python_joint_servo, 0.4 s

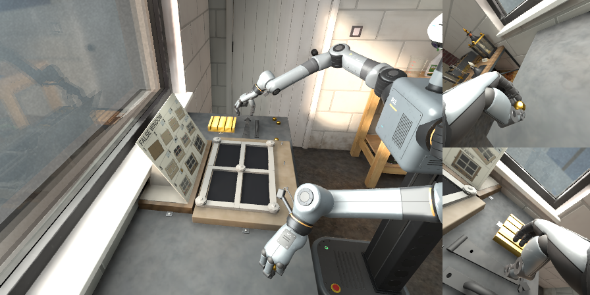R joints 80 81 -100 88 79 -30 36, 677 -425 64, 2 0 -100, 100 0 2, 54, tips 17 12 124, 27 82 125, 6 82 125, -13 40 66. L joints 87 96 -114 116 49 -59 107, 551 458 57, 0 0 -100, -64 -77 0, 18, tips 17 -28 123, 25 -63 125, 6 -61 125, -14 -43 56. Torso joints 671. Base. Camera 632 860 718, 12 -81 -57, -99 -13 -1
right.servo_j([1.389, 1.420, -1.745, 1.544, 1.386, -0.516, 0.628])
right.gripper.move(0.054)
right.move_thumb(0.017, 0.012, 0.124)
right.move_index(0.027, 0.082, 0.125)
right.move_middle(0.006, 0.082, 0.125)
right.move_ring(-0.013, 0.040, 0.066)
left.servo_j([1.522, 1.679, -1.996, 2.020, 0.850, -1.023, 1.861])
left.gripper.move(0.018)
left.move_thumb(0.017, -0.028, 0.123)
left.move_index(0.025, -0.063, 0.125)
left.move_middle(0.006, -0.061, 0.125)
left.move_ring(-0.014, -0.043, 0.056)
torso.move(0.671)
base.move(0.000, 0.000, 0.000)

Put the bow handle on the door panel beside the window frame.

right.servo_j([1.387, 1.406, -1.744, 1.526, 1.399, -0.517, 0.616])
right.move_thumb(0.017, 0.012, 0.123)
right.move_index(0.027, 0.083, 0.125)
left.servo_j([1.521, 1.666, -1.996, 2.007, 0.857, -1.021, 1.859])
left.gripper.move(0.003)
left.move_thumb(0.018, -0.037, 0.122)
left.move_index(0.024, -0.055, 0.123)
left.move_middle(0.006, -0.058, 0.124)
left.move_ring(-0.013, -0.042, 0.056)
base.move(-0.069, 0.000, 0.000)
